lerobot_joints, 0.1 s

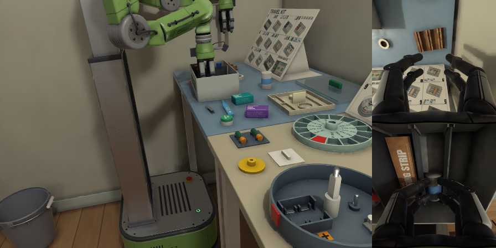R joints -34 -52 45 107 136 125 -96, 238 -89 852, 0 1 -100, -8 -100 -1, 12, tips 18 -14 146, 18 14 146, -18 15 147, -18 -14 147. L joints 15 -31 90 54 62 -150 -48, 439 291 995, 0 -1 -100, 8 100 -1, 45, tips 19 30 147, 18 -30 146, -18 -31 146, -18 31 147. Torso joints 771. Base. Camera 26 -1102 1147, 10 91 -41, 98 -16 -11
{"right_j1.pos": -33.9, "right_j2.pos": -51.9, "right_j3.pos": 45.1, "right_j4.pos": 107.4, "right_j5.pos": 136.4, "right_j6.pos": 125.1, "right_j7.pos": -95.6, "right_grip.pos": 9, "right_thumb_x.pos": 17.9, "right_thumb_y.pos": -13.9, "right_thumb_z.pos": 146.2, "right_index_x.pos": 18.4, "right_index_y.pos": 14.1, "right_index_z.pos": 146.0, "right_middle_x.pos": -18.4, "right_middle_y.pos": 14.5, "right_middle_z.pos": 146.6, "right_ring_x.pos": -18.4, "right_ring_y.pos": -14.5, "right_ring_z.pos": 146.7, "left_j1.pos": 14.7, "left_j2.pos": -30.9, "left_j3.pos": 90.4, "left_j4.pos": 53.8, "left_j5.pos": 62.1, "left_j6.pos": -150.0, "left_j7.pos": -47.5, "left_grip.pos": 35, "left_thumb_x.pos": 18.9, "left_thumb_y.pos": 30.5, "left_thumb_z.pos": 146.6, "left_index_x.pos": 18.4, "left_index_y.pos": -30.2, "left_index_z.pos": 146.5, "left_middle_x.pos": -18.4, "left_middle_y.pos": -31.0, "left_middle_z.pos": 146.3, "left_ring_x.pos": -18.4, "left_ring_y.pos": 31.0, "left_ring_z.pos": 146.9, "t1.pos": 771.2, "forward.pos": 0.0, "left.pos": 0.0, "turn_left.pos": 0.0}

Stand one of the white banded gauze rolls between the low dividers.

{"right_j1.pos": -33.8, "right_j2.pos": -52.3, "right_j3.pos": 45.9, "right_j4.pos": 107.6, "right_j5.pos": 135.8, "right_j6.pos": 126.0, "right_j7.pos": -96.3, "right_grip.pos": 10, "right_thumb_x.pos": 17.9, "right_thumb_y.pos": -13.9, "right_thumb_z.pos": 146.2, "right_index_x.pos": 18.4, "right_index_y.pos": 14.4, "right_index_z.pos": 146.3, "right_middle_x.pos": -18.4, "right_middle_y.pos": 13.7, "right_middle_z.pos": 146.0, "right_ring_x.pos": -18.4, "right_ring_y.pos": -13.0, "right_ring_z.pos": 145.9, "left_j1.pos": 14.7, "left_j2.pos": -30.9, "left_j3.pos": 90.5, "left_j4.pos": 53.8, "left_j5.pos": 62.1, "left_j6.pos": -150.0, "left_j7.pos": -47.5, "left_grip.pos": 35, "left_thumb_x.pos": 18.9, "left_thumb_y.pos": 30.6, "left_thumb_z.pos": 146.6, "left_index_x.pos": 18.4, "left_index_y.pos": -30.4, "left_index_z.pos": 146.5, "left_middle_x.pos": -18.4, "left_middle_y.pos": -31.2, "left_middle_z.pos": 146.3, "left_ring_x.pos": -18.4, "left_ring_y.pos": 31.0, "left_ring_z.pos": 147.0, "t1.pos": 771.0, "forward.pos": 0.1, "left.pos": 0.0, "turn_left.pos": 0.0}
